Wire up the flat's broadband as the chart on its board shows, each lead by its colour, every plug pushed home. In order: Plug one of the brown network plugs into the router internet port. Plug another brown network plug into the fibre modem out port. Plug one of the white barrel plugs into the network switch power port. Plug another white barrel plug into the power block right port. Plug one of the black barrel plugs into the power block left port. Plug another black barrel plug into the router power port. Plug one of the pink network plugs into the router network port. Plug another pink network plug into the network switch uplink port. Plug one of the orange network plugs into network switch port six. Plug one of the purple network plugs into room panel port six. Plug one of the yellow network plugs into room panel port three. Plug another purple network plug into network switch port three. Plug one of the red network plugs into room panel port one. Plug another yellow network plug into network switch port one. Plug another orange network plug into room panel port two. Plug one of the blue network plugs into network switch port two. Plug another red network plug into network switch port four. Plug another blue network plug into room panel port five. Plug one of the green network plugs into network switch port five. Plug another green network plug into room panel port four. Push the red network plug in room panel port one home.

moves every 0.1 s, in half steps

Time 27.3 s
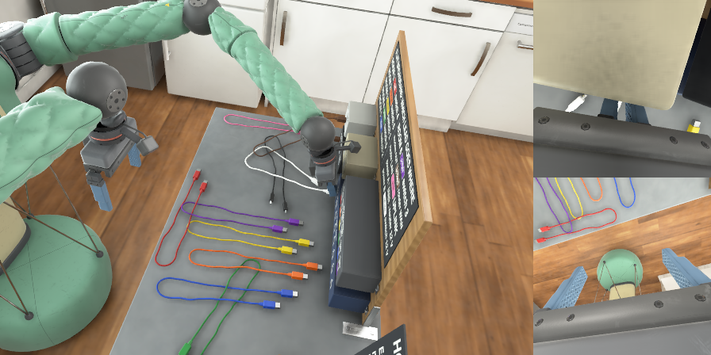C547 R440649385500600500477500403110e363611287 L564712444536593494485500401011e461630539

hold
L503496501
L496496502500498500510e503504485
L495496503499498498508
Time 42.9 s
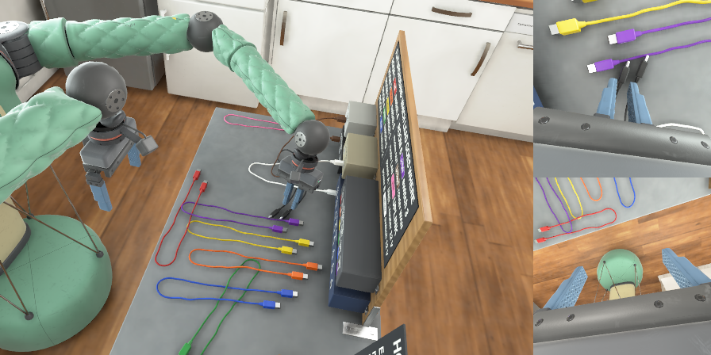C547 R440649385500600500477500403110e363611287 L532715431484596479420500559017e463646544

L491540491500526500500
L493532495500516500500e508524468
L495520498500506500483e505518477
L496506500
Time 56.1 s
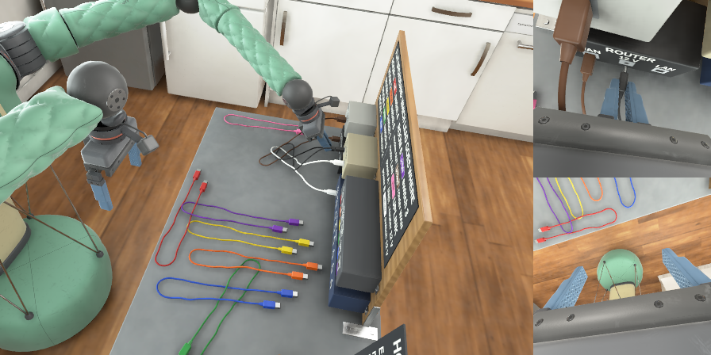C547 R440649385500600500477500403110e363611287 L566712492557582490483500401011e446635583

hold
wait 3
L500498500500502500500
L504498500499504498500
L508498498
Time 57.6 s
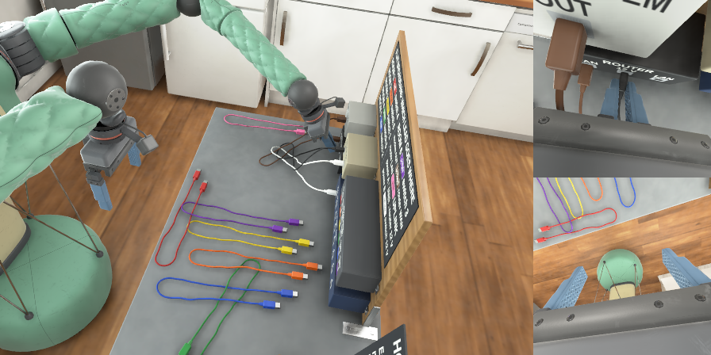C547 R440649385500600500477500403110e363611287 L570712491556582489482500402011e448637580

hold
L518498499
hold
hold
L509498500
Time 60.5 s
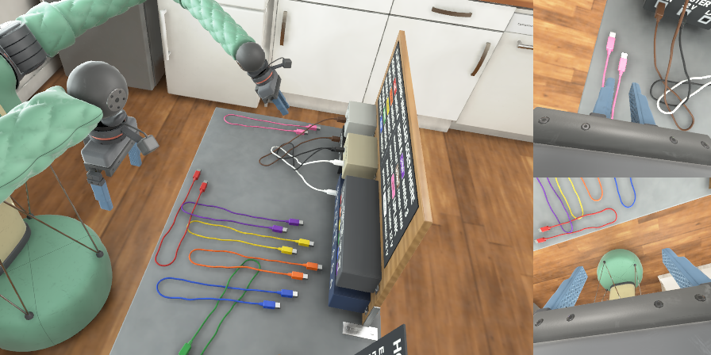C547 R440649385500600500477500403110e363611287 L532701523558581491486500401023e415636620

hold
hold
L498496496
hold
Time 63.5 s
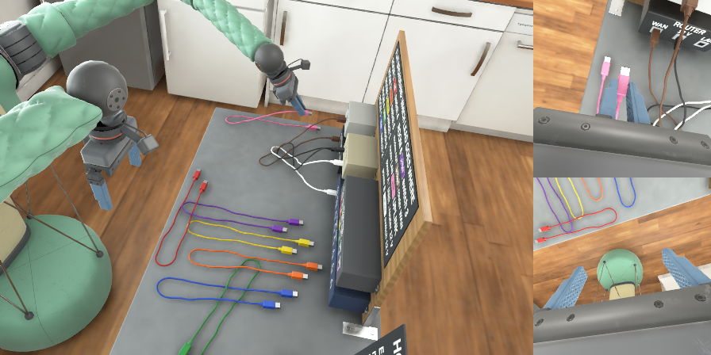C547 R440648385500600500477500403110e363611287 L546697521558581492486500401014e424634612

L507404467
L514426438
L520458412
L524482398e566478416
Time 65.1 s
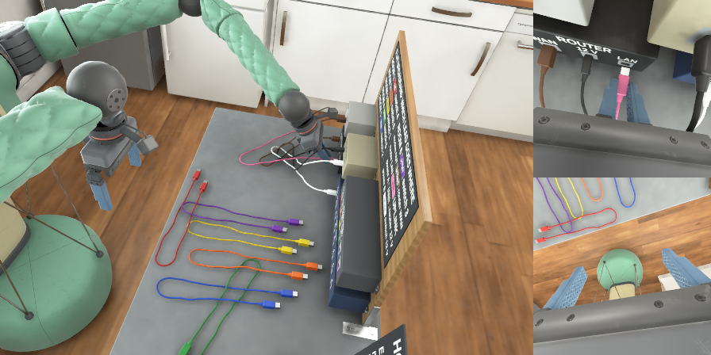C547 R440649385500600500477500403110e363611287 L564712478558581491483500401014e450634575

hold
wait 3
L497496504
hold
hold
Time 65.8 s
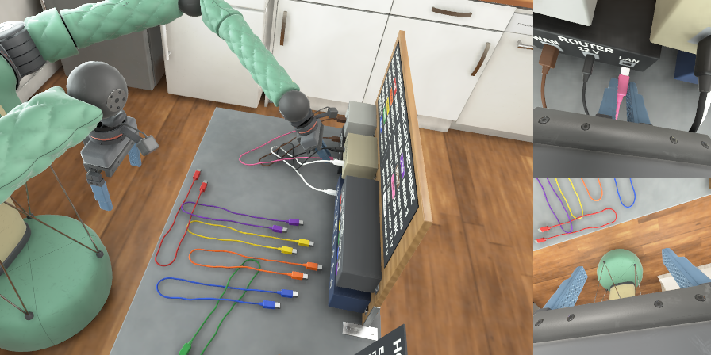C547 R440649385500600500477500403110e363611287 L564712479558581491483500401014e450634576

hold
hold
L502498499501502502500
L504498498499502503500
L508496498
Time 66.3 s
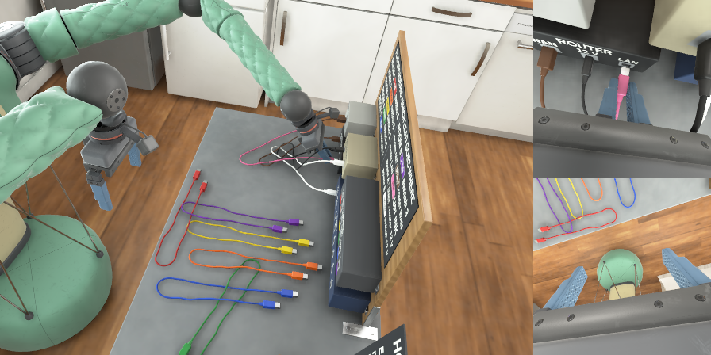C547 R440649385500600500477500403110e363611287 L565712479557581490483500402014e450634575

L509496500
L510496497
L510496497
L512498498
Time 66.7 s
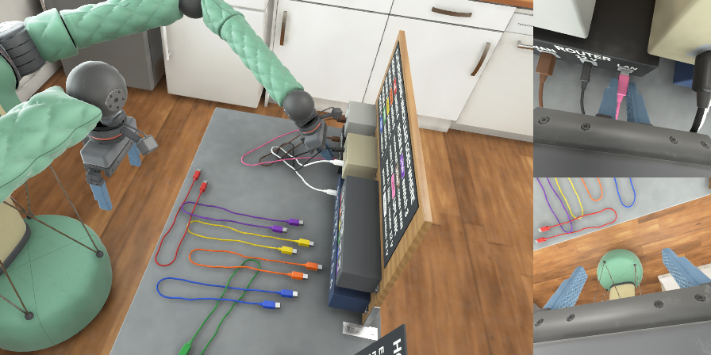C547 R440649385500600500477500403110e363611287 L567712478557582490482500402014e451635574

L512498498
L515498499
L517498498
L520498498
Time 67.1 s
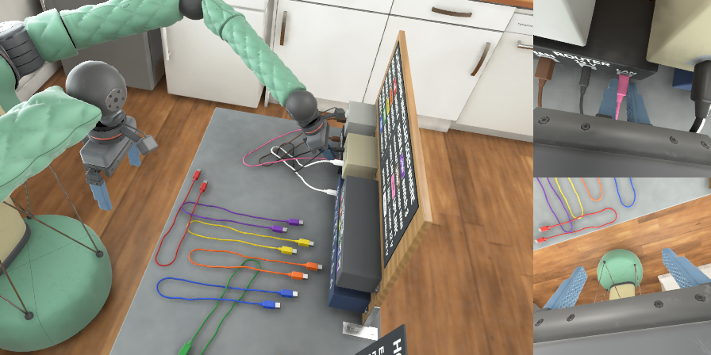C547 R440648385500600500477500403110e363611287 L568712478556582490482500402014e452635573

L520498498
L517498498
hold
hold
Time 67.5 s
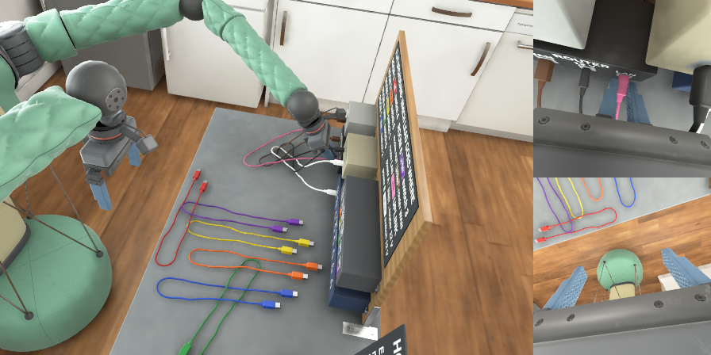C547 R440648385500600500477500403110e363611287 L569712478556582490482500402014e452636572

L507498501
L501498502500500496510
L499498503501500497508e507502487
hold
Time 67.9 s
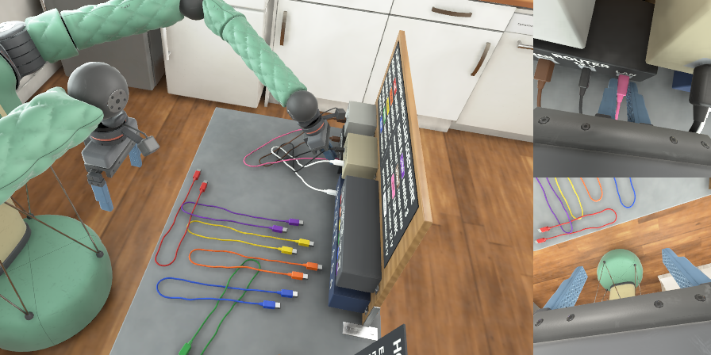C547 R440649385500600500477500403110e363611287 L569712478556582490482500402024e452635572

hold
L496492500
L479468503500496500500
L460442506501494502500
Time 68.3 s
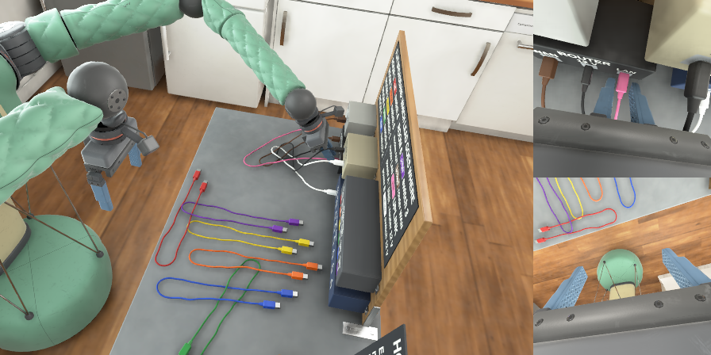C547 R440649385500600500477500403110e363611287 L566709479557582490484500401022e451634573

L446420509502490504500e485464515
L439412513501486506500e483456514
L437412519501482506500e481456515
L439420531500482509500e479466521
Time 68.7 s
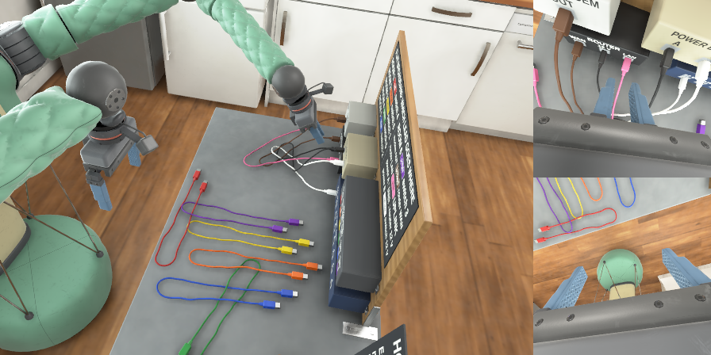C547 R440649385500600500477500403110e363611287 L554692482555584497494500400022e446624580

L456448561500484509500e475484534
L471474589500484509500e472500545
L481494606499482507500e472510549
L483498610499482507500e471512550
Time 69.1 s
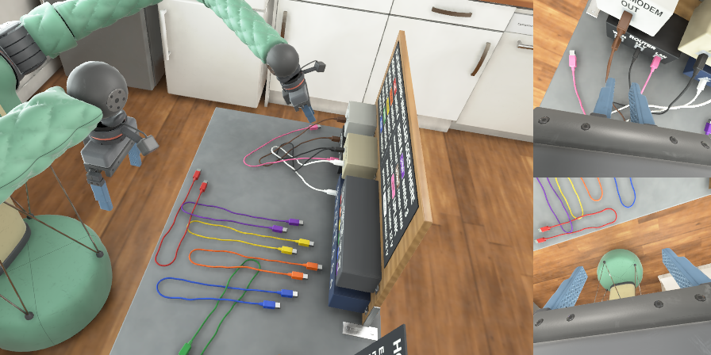C547 R440649385500600500477500403110e363611287 L549687497550586502504500400022e438622591

L484502607499484507500e472514545
L487504605499482507500e473518542
L496522596499482507500e484524529
L508542580499482507500e498526513
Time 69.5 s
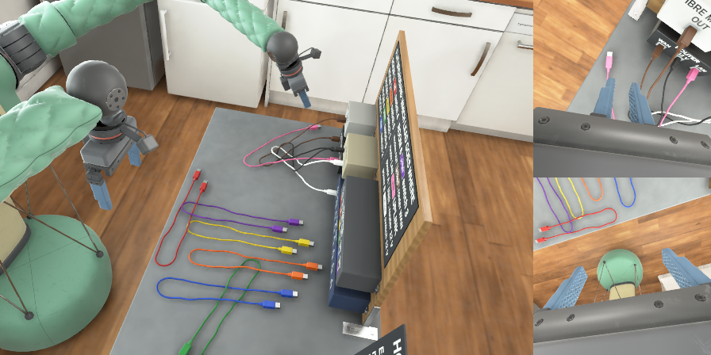C547 R440648385500600500477500403110e363611287 L547691521545589508518500402022e431625602

L523570554499484507500e522532486
L532584526499484507500e538532465
L534584511501486506500e544530455
L527566508500488504500
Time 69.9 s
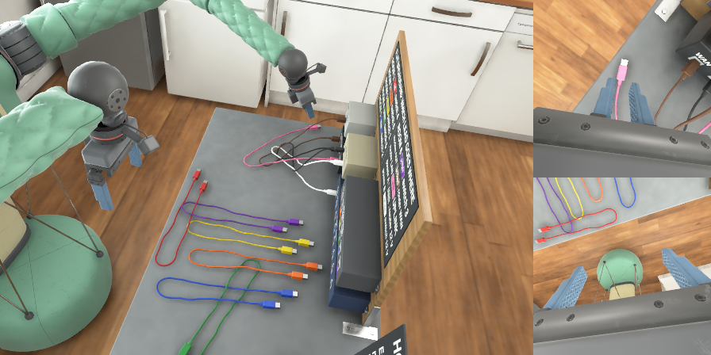C547 R440649385500600500477500403110e363611287 L553706527539591512528500404022e434630599

L514536504498492501500
hold
hold
hold
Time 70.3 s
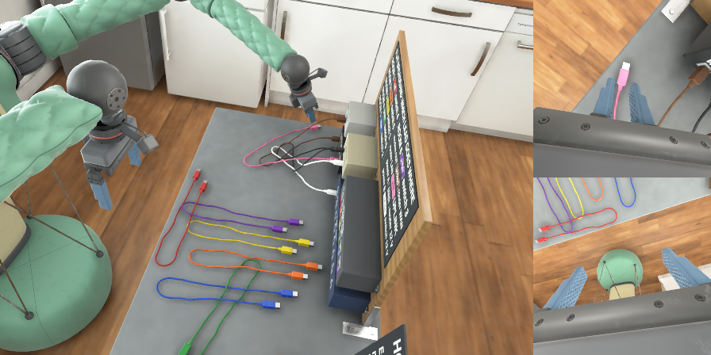C547 R440648385500600500477500403110e363611287 L555711528538592512531500405022e436632598

L499496498
hold
L499496498
L500496496
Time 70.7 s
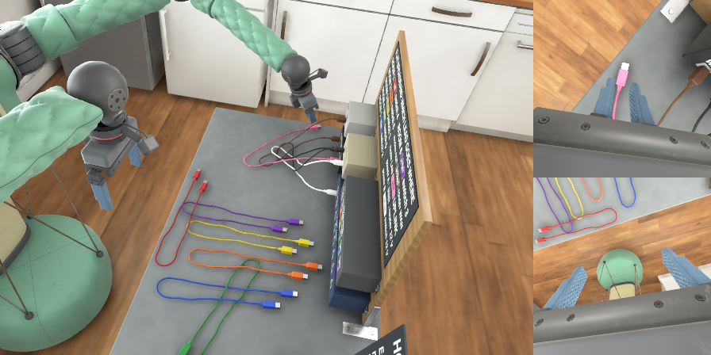C547 R440649385500600500477500403110e363611287 L555711527538592512531500405022e436632597

hold
hold
hold
L500512500502504499500
L504530503502506499500
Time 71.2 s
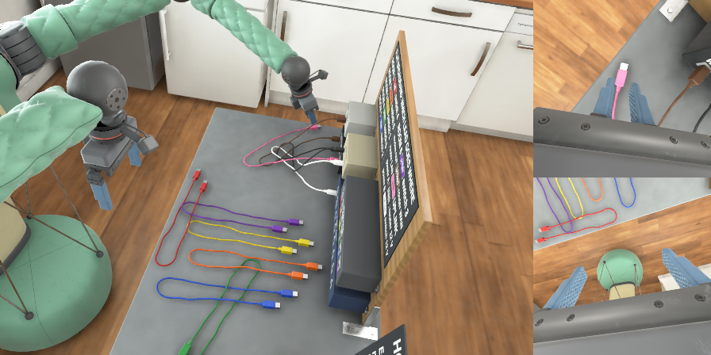C547 R440649385500600500477500403110e363611287 L556712527539591512530500405022e437633597

L509540504500506500500
L512536505500504500500
L511524503
L505514502e516508480
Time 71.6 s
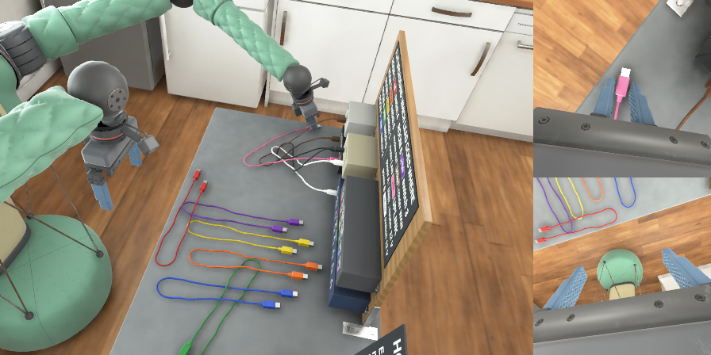C547 R440649385500600500477500403110e363611287 L558721528539591511527500404022e438637596

L502506499
L499498498
hold
L497496499500502500478
hold
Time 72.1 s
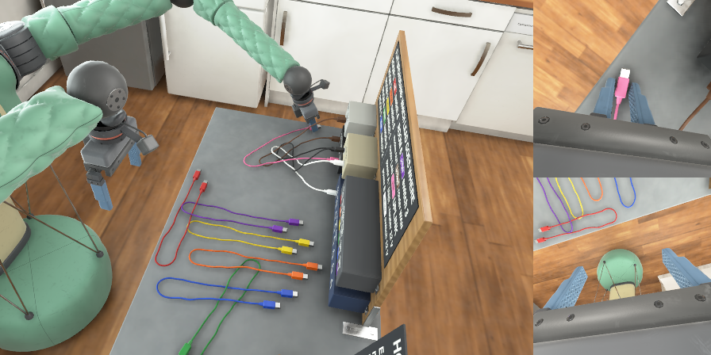C547 R440649385500600500477500403110e363611287 L559721528539591511527500404022e439636595

L497496499500500500500
hold
hold
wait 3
L496494500
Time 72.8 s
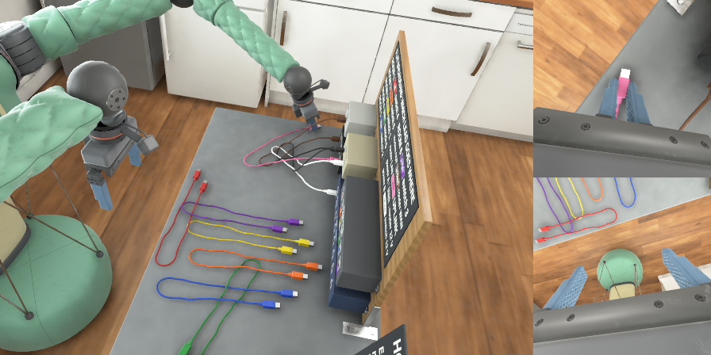C547 R440649385500600500477500403110e363611287 L558721528539591511527500404014e439636595

hold
hold
hold
L496470497
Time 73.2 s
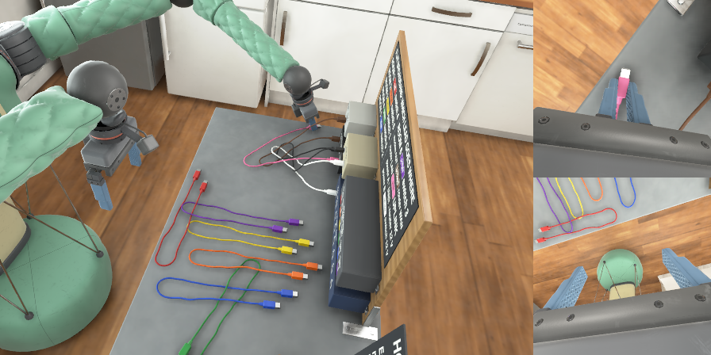C547 R440649385500600500477500403110e363611287 L558721528539591511527500404014e438636596

L494442497500502500500
L488412491500506500500e496474497
L480400484500510500500e493466499
L468394474500512500500e491464500
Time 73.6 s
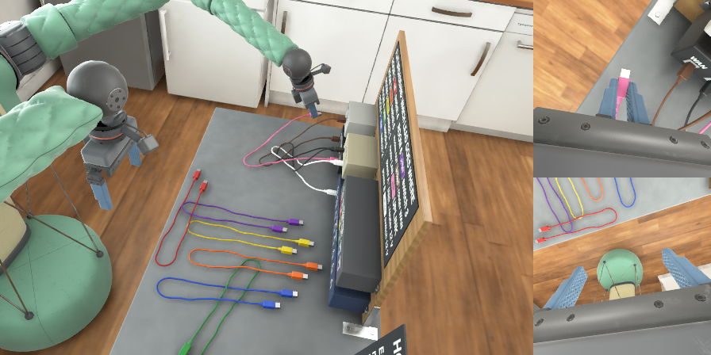C547 R440648385500600500477500403110e363611287 L556703526540591509522500402014e436631598

L456404465500512500500e489470504
L445416455500510500500e493474499
L438424445500512500500e495472496
L435438431501512502500
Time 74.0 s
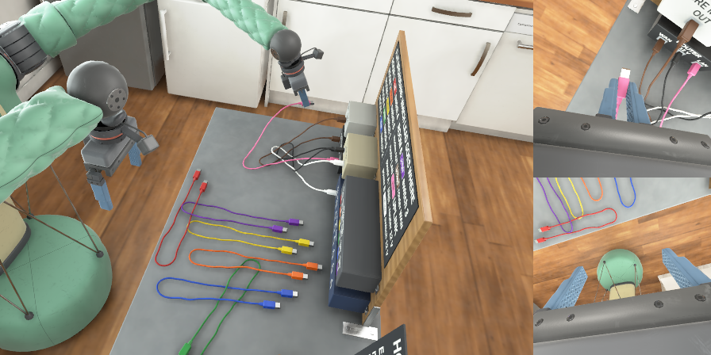C547 R440649385500600500477500403110e363611287 L544687516540591506514500401014e431624601

L441450421501512502500
L452468408500512500500e524482461
L462482398500512500500e535482447
L470494391500512500500e540486439
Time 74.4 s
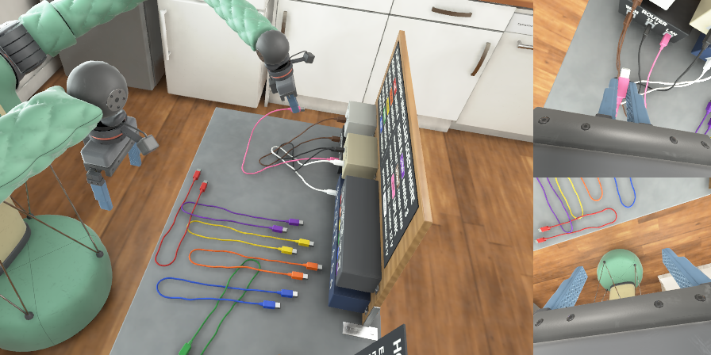C547 R440649385500600500477500403110e363611287 L535682497540591503505501400014e434619596

L476502390500512500500e545492432
L479504391500512500500e546494427
L480504392500512500500e544494426
L481504392498512501500e543496421
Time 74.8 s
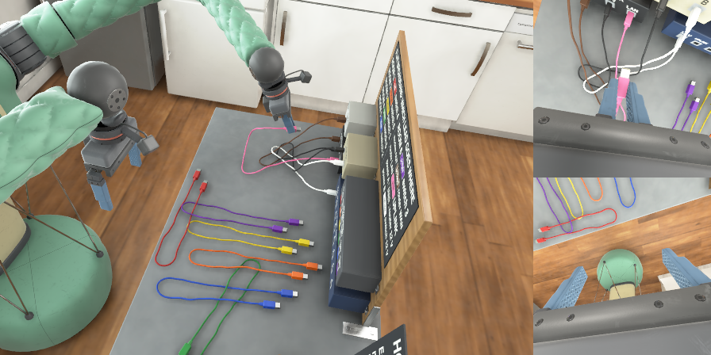C547 R440649385500600500477500403110e363611287 L531684474540591499497501400014e441616583

L488504390498512501500e545500416
L506502394500512500500e547506410
L525502395499512498500e547510403
L545500404499512498500e545514400
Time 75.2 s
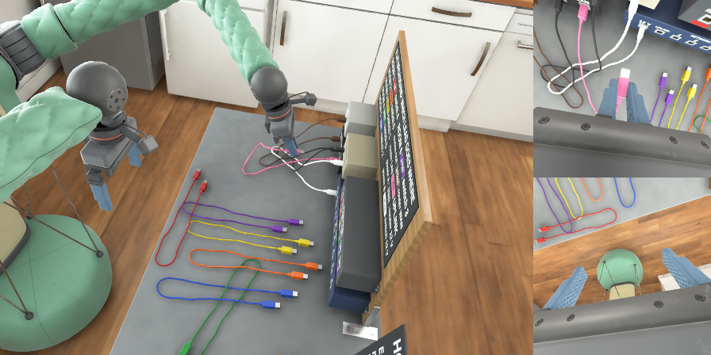C547 R440649385500600500477500403110e363611287 L534685452540592496488500401014e449615567

L560500414499512498500e543520396
L571504426500508500500e540528398
L575518434500506500500e539538396
L571546454e535552414
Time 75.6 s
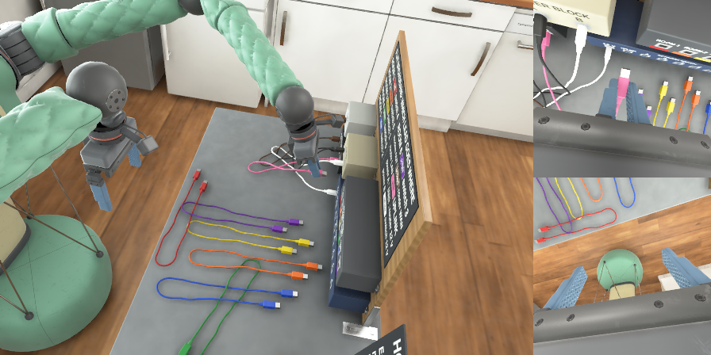C547 R440649385500600500477500403110e363611287 L549688437539592494483501402014e457619547

L555574476e528560439
L538594495e522564461
L517592502e519560472
L507580505e513554482
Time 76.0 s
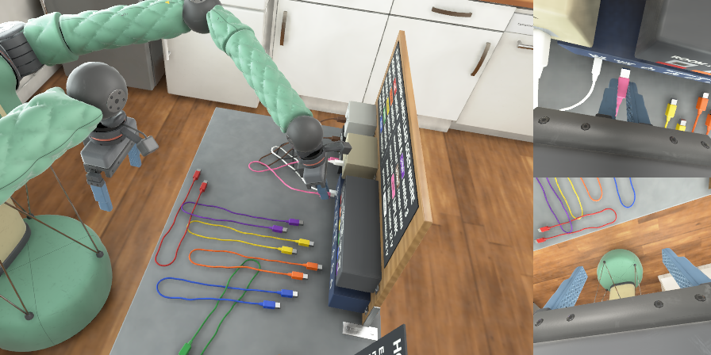C547 R440649385500600500477500403110e363611287 L556704435539592494483501402014e461629540

L502556504e511544483
L499528503e507530484
hold
hold
hold
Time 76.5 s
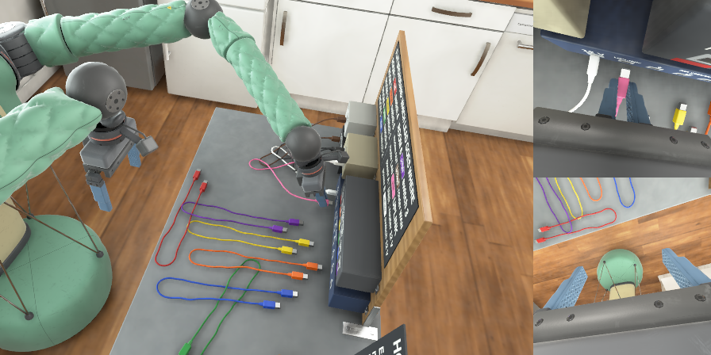C547 R440649384500600500477500403110e363611287 L556712435540592494483501402014e462632539

L499498503
hold
L499500503
L498500505
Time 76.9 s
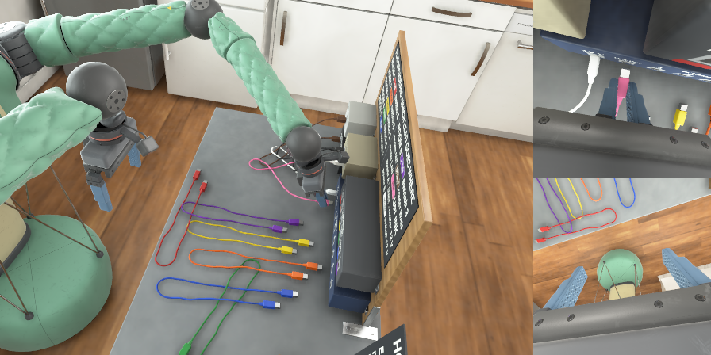C547 R440649385500600500477500403110e363611287 L556713435539592494483501402014e462633539

hold
hold
L499496503
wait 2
L503496501498500501500
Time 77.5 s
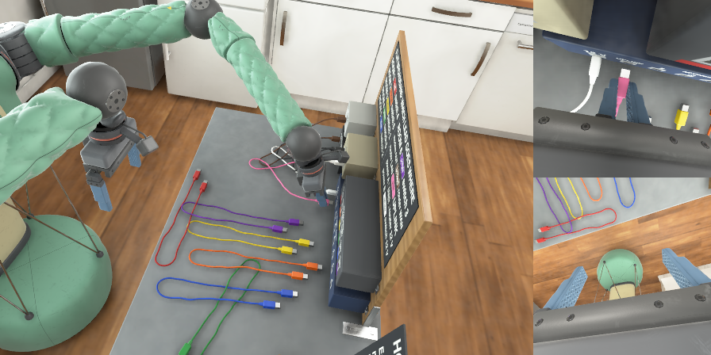C547 R440649385500600500477500403110e363611287 L557713435539592494483501402014e462633539

L506496499
L511496499
L511496499
L509494500
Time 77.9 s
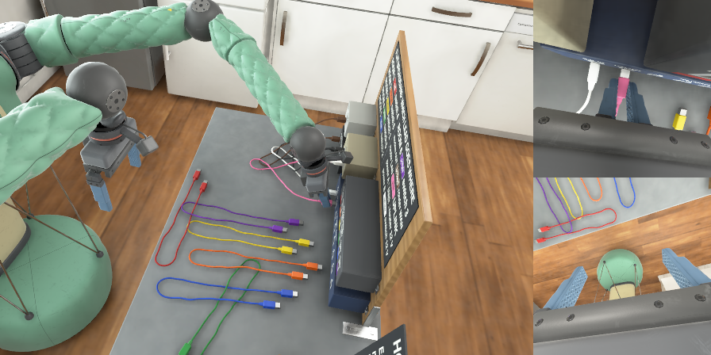C547 R440649385500600500477500403110e363611287 L559713435539592493483500402014e462634538

L509496500500500500500
L512496500
L512496500
L512496500
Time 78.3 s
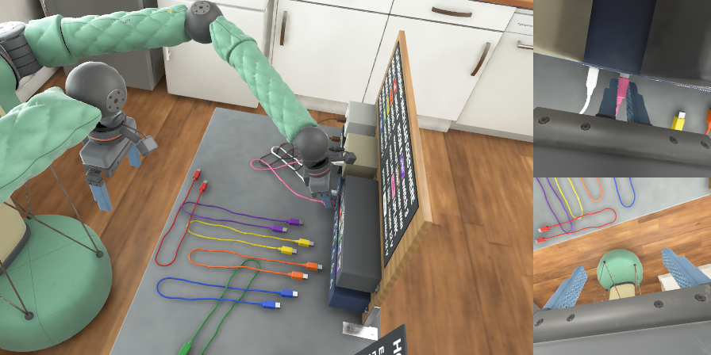C547 R440649385500600500477500403110e363611287 L560713434538592493483500402014e462635536

L513496499
L518496499
L518496499
hold
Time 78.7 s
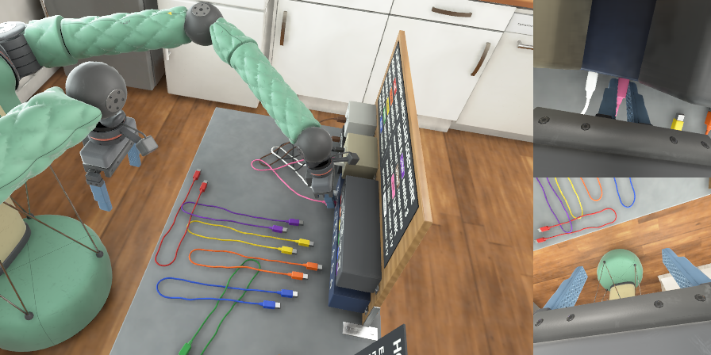C547 R440649385500600500477500403110e363611287 L562713434537593494483500401014e463636535

L512496500
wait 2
R528516501500500496460 L506496503
R559534499498498492460 L502496504498500496510
R582548500497496490460e547518520 L502496504498500496508
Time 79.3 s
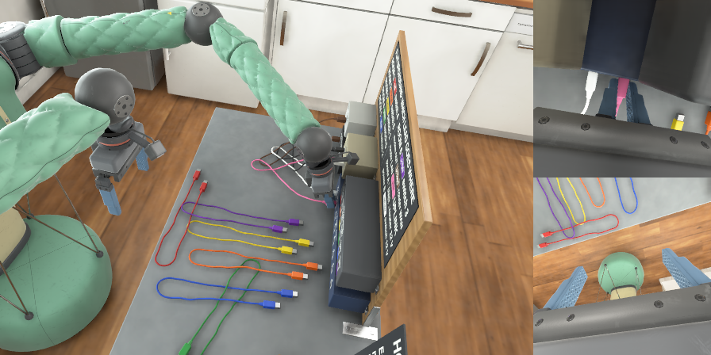C547 R446652384502600500477500403102e366613288 L562713434537593494483500401014e463636535

R590550501498496488460 L499492503
R590550501497498486460 L489468504e501488493
R590552498497498486460 L472438506
R590552498497498486468 L462408510
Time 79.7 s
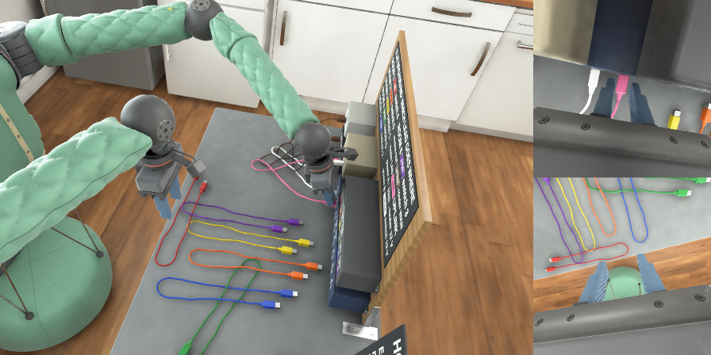C547 R465664384510599498479500402032e375617291 L560707435539592493483500401022e462631538

R590552498497496486500e554532527 L458404511e490464515
R595552498497496486500e553530530 L459404520e487460521
R595552498497496486500e553532530 L461414533e486466528
R596554500497498486500e554536532 L468434563e483480553
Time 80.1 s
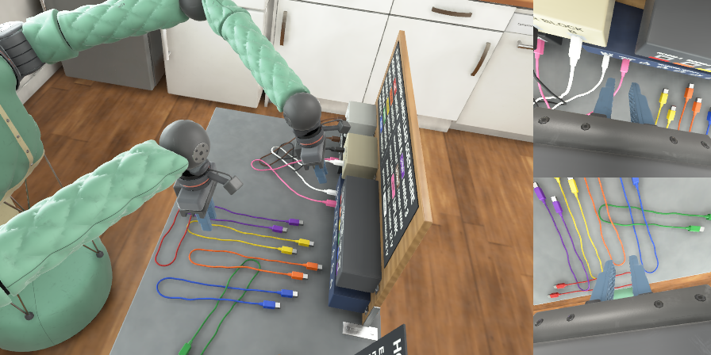C547 R482674383518598497482500402022e384622296 L552690437539592493483500402022e457620546

R593552499499498487500e552536533 L477458588e482494567
R594554501499496487500 L483474605e478502576
R593552499497496486500 L484480604e477506574
R592552497497496486500 L486478603e475508571
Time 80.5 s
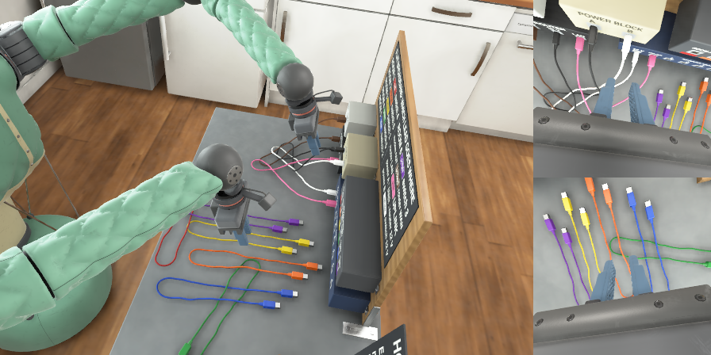C547 R504687383527596496484500401022e393628302 L548682458539592493483500402022e451618564

R593552495499498485500 L484478604e474510569
R593556495499498485500 L484480604e471512568
R588556497499498485500 L484478600e469512567
R571560495498496488500 L483480603e470514562
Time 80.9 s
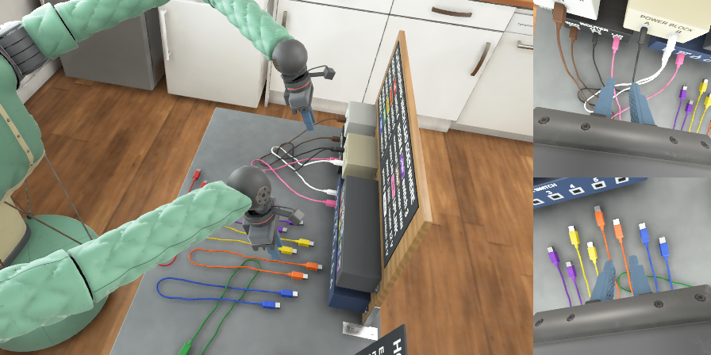C547 R521697382535594495486500401022e402635309 L545679476539592493483499402022e443618581

R550558495499498489500 L482478604e467516564
R523534496 L483478603e467516559
R505510497 L483478598e466516555
L486480590e470516546
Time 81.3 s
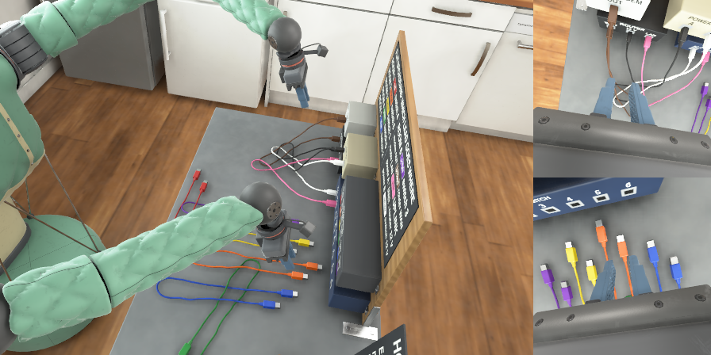C547 R530707382540591495487500401022e405640312 L542675500539592493483499402022e433620597

L486482578e475516537
L491488546
hold
hold
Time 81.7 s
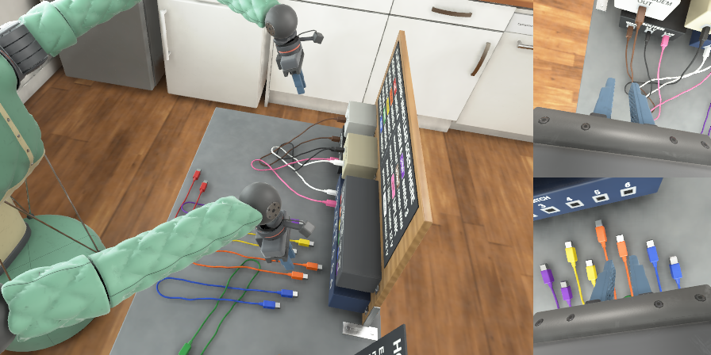C547 R530707382540591495487500401022e405640312 L540673511539592493483499402022e428622604

L498496496
hold
hold
R496494500 L496494497
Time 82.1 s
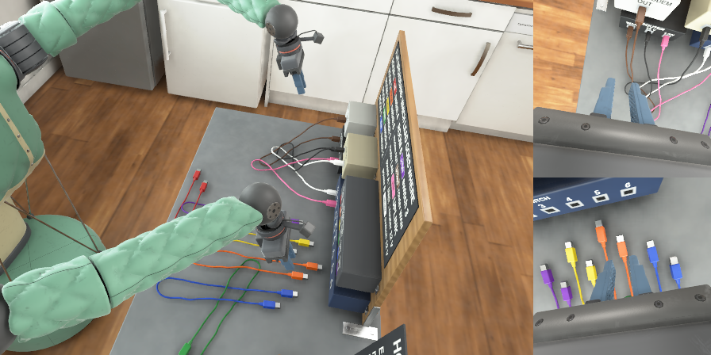C547 R530708382540591495487500401022e405640312 L540673511539592493483499402022e428622604

R496492500 L495492496
hold
hold
hold
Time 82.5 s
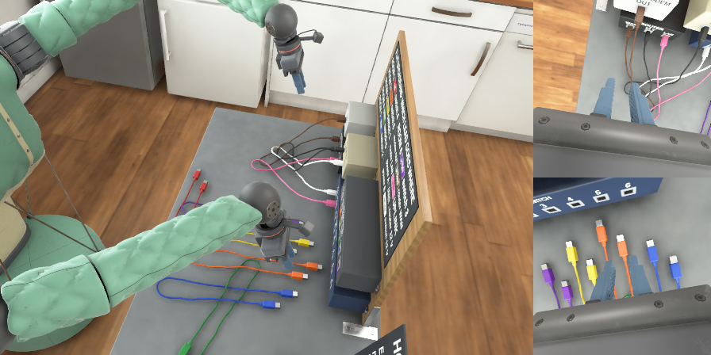C547 R530707382540591495487500401022e405640312 L540672511539592493483500402022e428622604

R503512496
R511530494
R515544494
R519544497
